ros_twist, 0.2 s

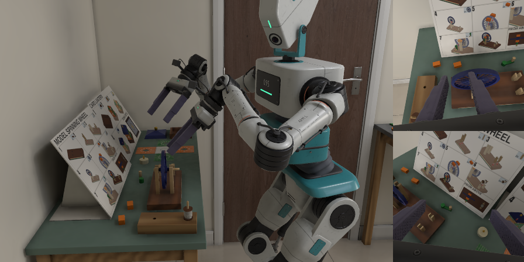R 514 -174 994, 67 24 -71, 34 -94 0, 128. L 507 106 960, 68 -9 -73, -13 -99 0, 40. Base. Camera 646 1153 1354, -20 -93 -31, -98 21 -2

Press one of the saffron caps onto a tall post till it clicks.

right_twist: {linear: {x: 0.000, y: 0.000, z: 0.000}, angular: {x: 0.00, y: 0.00, z: 0.00}}
right_gripper: {position: 0.128}
left_twist: {linear: {x: 0.215, y: 0.116, z: 0.052}, angular: {x: -0.02, y: 0.09, z: 0.15}}
left_gripper: {position: 0.046}
cmd_vel: {linear: {x: 0.000, y: 0.000}, angular: {z: 0.00}}
